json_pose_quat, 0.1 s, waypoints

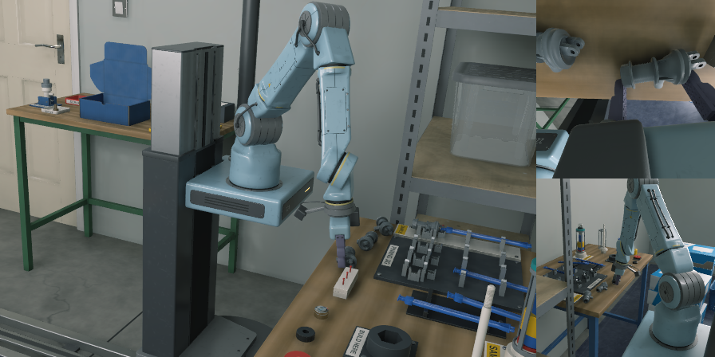R 400 -296 11, 16 2 -99, 23 -97 1, 64. Base. Camera 639 -1493 566, -32 89 -31, 93 36 7
{"arm": {"position": [0.400, -0.296, 0.011], "rotation": [0.003, -0.990, -0.118, -0.082], "gripper": 0.064}, "base": [0.000, 0.000, 0.000]}

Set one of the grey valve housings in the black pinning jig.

{"arm": {"rotation": [0.002, -0.990, -0.118, -0.082], "gripper": 0.054}, "base": [-0.001, 0.000, 0.000]}
